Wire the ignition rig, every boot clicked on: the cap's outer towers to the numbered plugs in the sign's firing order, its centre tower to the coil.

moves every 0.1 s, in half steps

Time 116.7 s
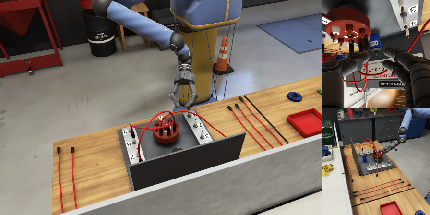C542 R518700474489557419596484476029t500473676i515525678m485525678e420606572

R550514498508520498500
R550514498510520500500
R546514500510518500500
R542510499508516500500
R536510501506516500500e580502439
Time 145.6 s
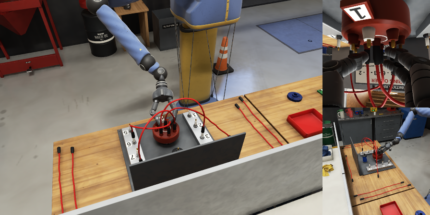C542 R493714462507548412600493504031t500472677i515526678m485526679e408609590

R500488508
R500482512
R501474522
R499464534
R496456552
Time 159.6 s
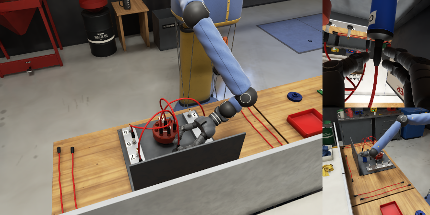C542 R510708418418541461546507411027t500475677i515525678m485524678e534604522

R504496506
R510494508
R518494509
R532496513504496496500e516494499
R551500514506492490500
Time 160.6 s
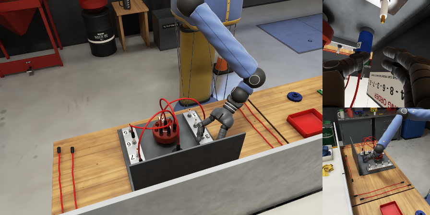C542 R540712426442567454567507426027t500475677i515524678m485524678e527590522

R604500563523466471500e442454506
R601500577523466475500e428484506
R597494583523466477500e426498506
R589498587523464481500
R585504591523462483500
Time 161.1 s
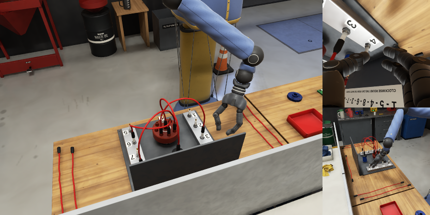C542 R565713444469584455586505450027t500475677i515524678m485524678e510582524

R583508595524460485500e458494507
R577512601522458489500e470498505
R571514604522456491500e478504503
R570518606524456493500e480506503
R568518606524456495500e492508500
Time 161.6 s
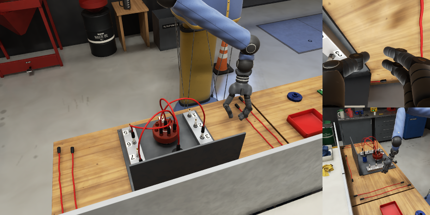C542 R586717471492593465599504488027t500475677i515524678m485524678e503580525

R568518608524456497500e506508498
R564516608524460499500e516512495
R554512612524466499500e518512495
R542510615524474501500e516510495
R530508617524480501500e518514495
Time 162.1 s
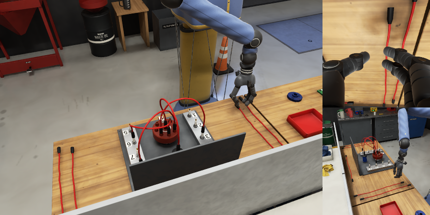C542 R602722504502599486597502524027t500475677i515524678m485524678e508581524

R520512607522486503500e518516495
R511520590520492503500e518522495
R506528566516496503500
R505530542510498502500
R503526524
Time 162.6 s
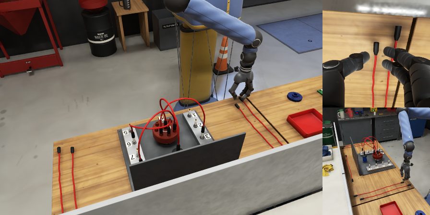C542 R604729523500600499595500530027t500475677i515524678m485524678e512586523

R500520510
R500510504
R502502504
hold
hold
hold
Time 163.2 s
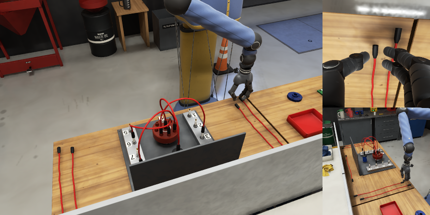C542 R604731523500600500595500530027t500475677i515524678m485524678e513588523

hold
R500498502
R500500500
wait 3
R502506502
R502516498
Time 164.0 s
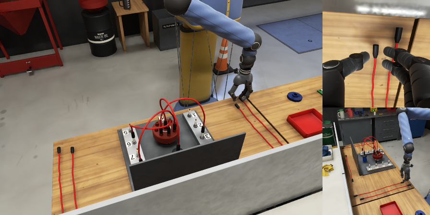C542 R604732523500600500596500530027t500475677i515524678m485524678e513589523

R502532494
R502542492500498500500e514530498
R502542494e514530498
R504534498e510524498
R502524500e502518498
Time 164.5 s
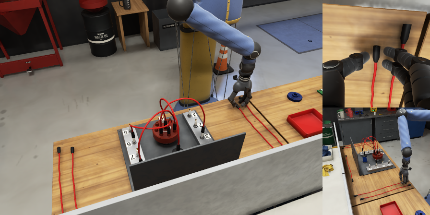C542 R604743521500600500595500530027t500475677i515524678m485524678e516595522

R500514504
R500504502
hold
hold
Rt500505500i500496500m500496500
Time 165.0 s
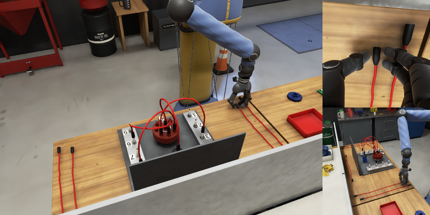C542 R604745521500600500595500531027t500475677i515524678m485524678e516596522

Rm500495500
Rt500506500i500496500m500495500
Rt500506500i500495500m500495500
Rt500506500m500495500
R504500504t500506500i500495500m500495500
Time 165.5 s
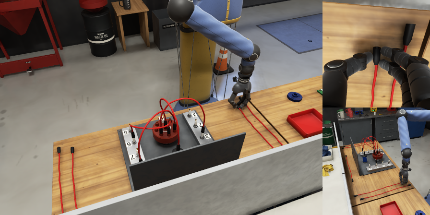C542 R604745521500600500595501530013t500482677i515518678m485517678e516596522

Rt500506500i500495500m500494500
Rt500504498i500498499m500497499
Rt500511495i500494497m500493497
Rt500517492i500489495m500488494
Rt500518492i500487495m500487494
hold
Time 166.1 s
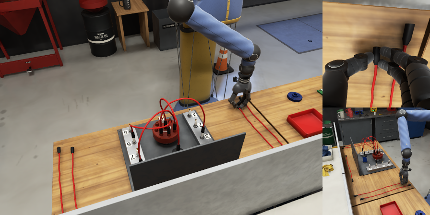C542 R604745521500600500595500531009t500484676i515516678m485514678e516596522

R500498504m500487495
R498498510
R497498518
R493498532
R488498548
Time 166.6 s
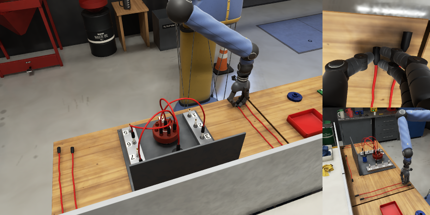C542 R603745524500600500595500531009t500484676i515516678m485515678e515597522

R480498565
R476498575
R477498581
R479498579e494502500
R480498567e496498500
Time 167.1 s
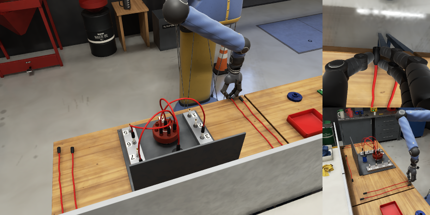C542 R597745543500600499595500530009t500484676i515516678m485515678e511598522

R486498555e496502500
R491498536
R495498522
hold
hold
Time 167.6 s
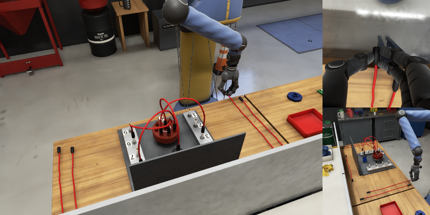C542 R595745552500600500595500530009t500484676i515516678m485515678e511599523

hold
hold
Rt500509497i500494498m500493498
R502498502504502502500t500501500i500499500m500499500
R502506500514502506500t500498500i500501500m500501500
R504512498524500509500t500497500i500503500m500503500
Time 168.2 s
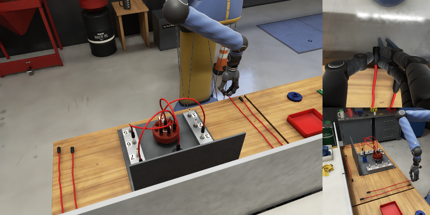C542 R595746552498600505595500530011t500482677i515517678m485516679e511599522

R506512498528500509500t500497499i500504499m500504499
R506508498524500507500t500492500i500509500m500509500
R502504500514500504500i500506500
hold
Rt500498500
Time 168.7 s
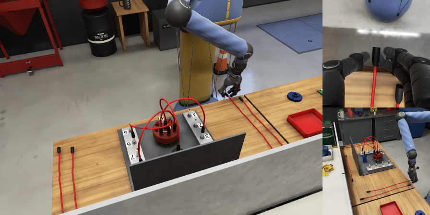C542 R595748551493597522595500530026t500475677i515524678m485524678e513602522

hold
Rt500505500i500497501m500495500
R502500502498502500500i500496501m500494500
R500500502498504500500t500505500i500496500m500494500
Rt500505500i500494500m500494500
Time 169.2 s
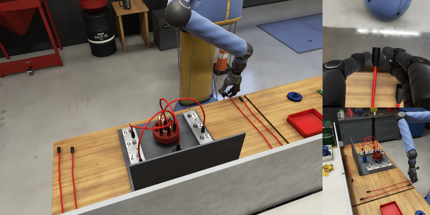C542 R595748551493598521596500529020t500478677i515522679m485521678e513603522

Rt500505500i500494500m500494500
Rt500505500i500495500m500494500
Rt500501500i500494500m500494500
Rt500508497i500494498m500494498
Rt500522489i500484492m500484492
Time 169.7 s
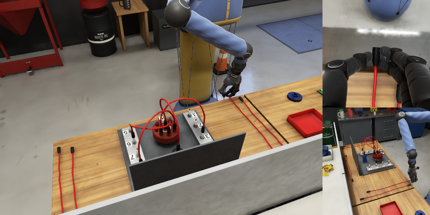C542 R595748551494598521596500528011t500481677i515516679m485515679e513603522

Rt500534480i500475487m500475486
Rt500535479i500474487m500471485
R500492504m500471485
R498488506
R490484512500502500500
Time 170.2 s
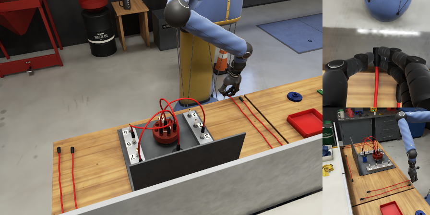C542 R595748552494598521596500528006t500485675i515513677m485514678e512602522

R479480517500504500500i500476489
R459476517498506500500e452482506
R440474512494506498500
R420474503488504496500
R404470489482502495500e389472530
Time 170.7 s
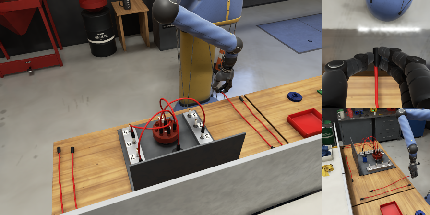C542 R581742554496599516597500524006t500485675i515512677m485514678e496597525

R397466475474498493500i500477489m500470484e379462538
R399462463470496493500e370466548
R403462459468496493500e364474559
R405464461468496493500e364486569
R413464463470494493500e363494579
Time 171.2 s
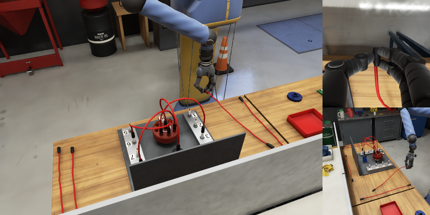C542 R554732544504599489596499527006t500485675i515512677m485514678e460589539

R419468467472494493500e367506586
R423470467474496493500e375500592
R431474472476498493500e387502594
R437474472478498495500e389514604
R439474474480496495500e392528610
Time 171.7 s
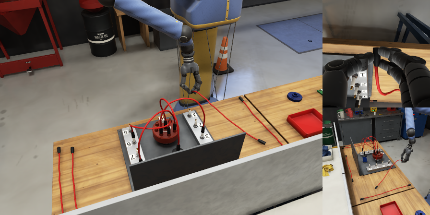C542 R533725534511594467595500531006t500485675i515512677m485514678e428589563

R439476476480496493500e390536622
R439476476478498493500e396542634
R441476476478498493500e406546637
R441476474478496493500e417546645
R441476474478496491500e425548651
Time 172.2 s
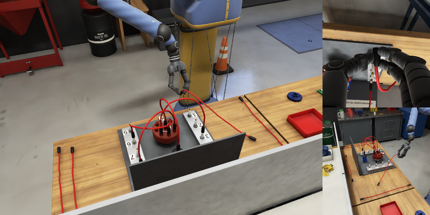C542 R516719526518585451594500534006t500485675i515512677m485514678e404599597

R439474472478496491500e437548648
R439474470478496491500e449542640
R441474456474492489500t500533481m500469483e462528625
R446472438469486485500e469516605
R467474421465478483500e486512558
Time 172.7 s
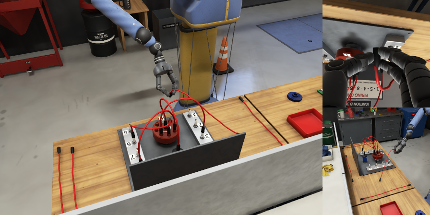C542 R501713516527573437592500539006t500485675i515512677m485514678e392608629

R493482410465474483500
R517486397469476483500
R532492391473482485500
R534490387478498487500
R530490391480512489500
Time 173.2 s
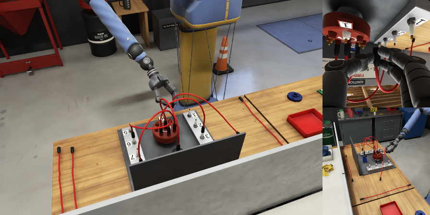C542 R502709485548548426584500555006t500485675i515512677m485514678e397605613

R523488407486520492500i500478490
R516490425490526494500e539508421
R512492450494522496500e528510445
R511496470496514498500e521514463
R510494486498508498500e513508476
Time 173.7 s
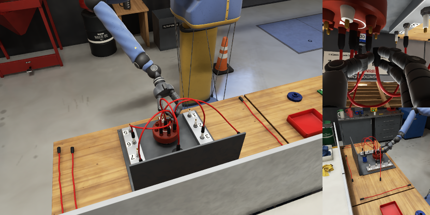C542 R505707466536539415592501539006t500485675i515512677m485514678e405606595

hold
R504496502
hold
hold
hold
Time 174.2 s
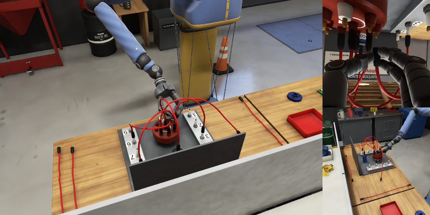C542 R505707466535539415592500538006t500485675i515512677m485514678e405606594

hold
Rm500468482
hold
R502498502
R500500500504502498500
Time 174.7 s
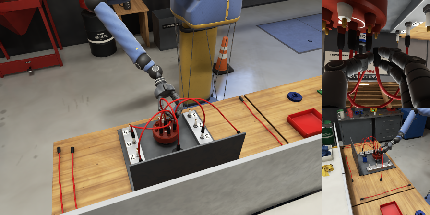C542 R505707466535539415592500538006t500485675i515512677m485514678e405606594

R500506500510502498500e498502504
R498510500514502498500
R498516500514504498500
R500514500e502508498
R500516502504502500500e504516496
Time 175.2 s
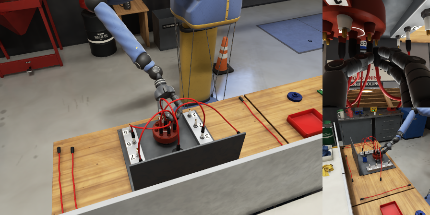C542 R505711465534546418593495535006t500485675i515512677m485514678e406607594

R498516502e502512498
R500514502
R502518504
R502520502
R500520502i500479491
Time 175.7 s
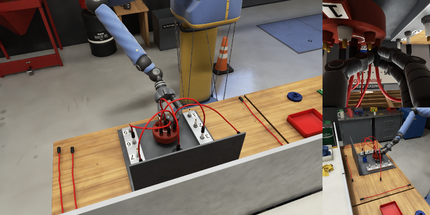C542 R504715465533547418594494535006t500485675i515512677m485514678e406609592

hold
R500512502i500475488m500471486
hold
hold
R500502502
R500492502
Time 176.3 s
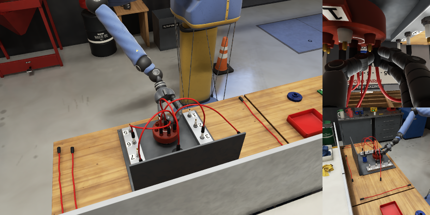C542 R504715465533547418594494535006t500485675i515512677m485515678e406610592

R502492502
R502492502
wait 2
Rt500518492i500487495m500485494
Rt500501500i500499500m500499500
Rt500499500i500501500m500501500
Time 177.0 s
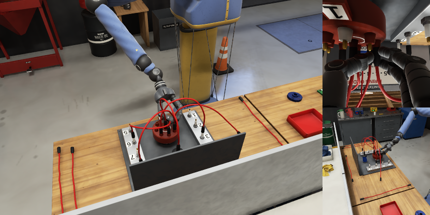C542 R504715465533548419594494535008t500484676i515514677m485516679e406609593

Rt500498500i500502500m500502500
Rt500497499i500503499m500503499
Rt500492500i500508500m500509499
Rt500490500i500511500
Rt500493501i500509501
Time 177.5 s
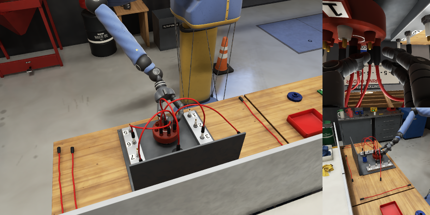C542 R505714465533547418594494535026t500475676i515523677m485524678e406609593

Ri500504501
hold
Rt500498501
R498496504
R496492510t500497501
R495488518
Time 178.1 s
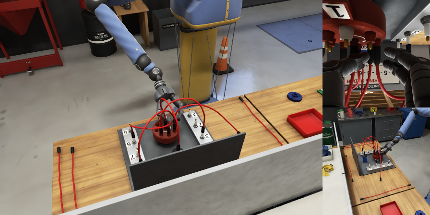C542 R504714466533547418594494535030t500473677i515525678m485525678e405609594

R491480528
R487474542t500499500
R492472548504500502500t500501500
R506474548512500504500
R525480541522502507500
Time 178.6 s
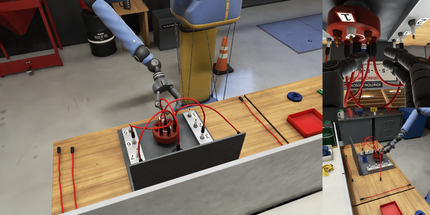C542 R503708477532553421594494534030t500473677i515525678m485525678e400607604

R547490530532506511500
R565500520540508513500
R572506510544508513500e555478394
R574508504544510513500e576478375
R580508501542516511500e588484365
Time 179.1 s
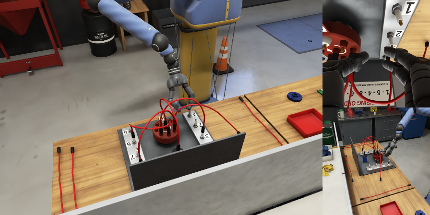C542 R518710481522577441596493526030t500473677i515525678m485526678e411603585

R582512501538524507500e602486367
R586510499534528505500e612482370
R590512499528534505500
R596514499524540503500
R602518497522544501500
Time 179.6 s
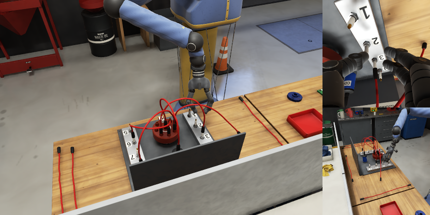C542 R543716481505593463599491492030t500473677i515525678m485526678e440600552

R606518496520550497500
R612520496518554495500e643508415
R620520494518558495500e646514423
R626520494518562493500e646526435
R624520494512562494500e642526447
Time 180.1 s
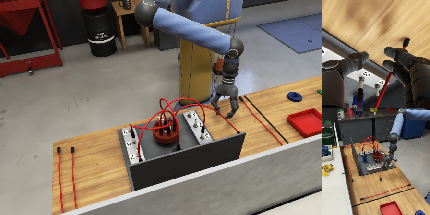C542 R574723479495598480580492440030t500473677i515525678m485526678e478603531

R612516490504558500500e641516457
R595506483494550508500e645504465
R577504481487544516500e649508473
R557502482483534523500e638512483
R539500483481526525500e640496489
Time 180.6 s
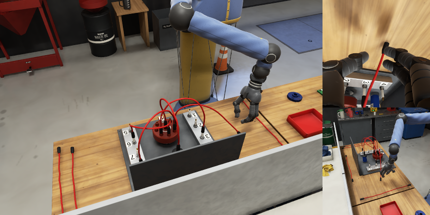C542 R595725475478595479552493415030t500473677i515525678m485526678e518606522

R529498481483520527500
R523502479483518527500e652456505
R517510479483518527500e657462515
R511514478485516523500e637488521
R503522482491510516500e595514517
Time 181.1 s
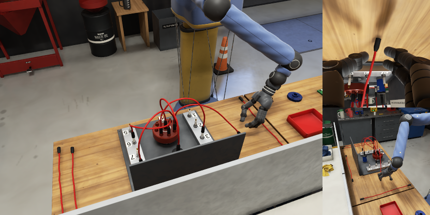C542 R600728468451583472536490407030t500473677i515525678m485526678e556598524

R496520486494506510500
R492514494
R492510500
hold
hold
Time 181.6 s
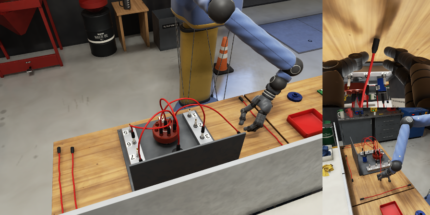C542 R599731466448581472535490407030t500473677i515525678m485526678e562601525

hold
R502498502
R500502502
R496508500502502500500
R492520498504504502500
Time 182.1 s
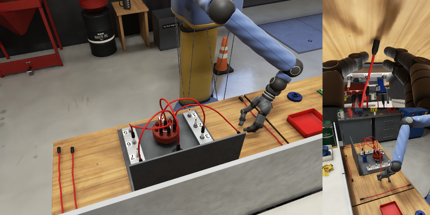C542 R599732466448581472534490407030t500473677i515525678m485526678e562602526

R488532494504504504500
R488538492504504504500
R488534494504502502500
R490524498
R492514500
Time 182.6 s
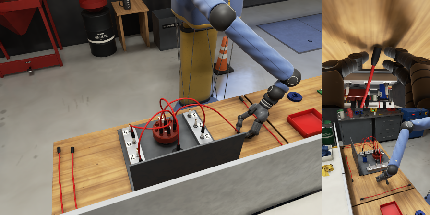C542 R595742464446581477532495405030t500473677i515525678m485526678e564610527

R496506502
R500500502
Ri500501500
R500500502500502500500
hold
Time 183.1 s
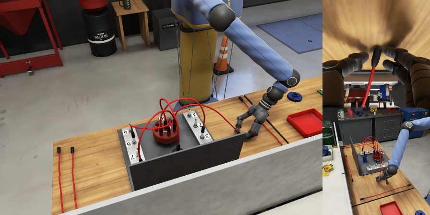C542 R594743464446581477531494405030t500473677i515525677m485526678e564611527

Ri500501501
Rt500506500i500497501m500495500
hold
Rt500506499i500496500
R500500504t500506500i500495500m500495500
Rt500505500m500495500
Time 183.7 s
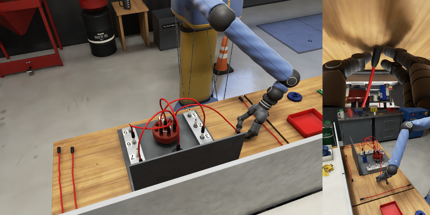C542 R594743464446581477531494405019t500480676i515523678m485520678e564611526

Rt500505500i500495500m500495500
R500500504t500505500i500495500m500495500
Rt500500499i500494500m500500499
Rt500499500
Ri500494499m500500499
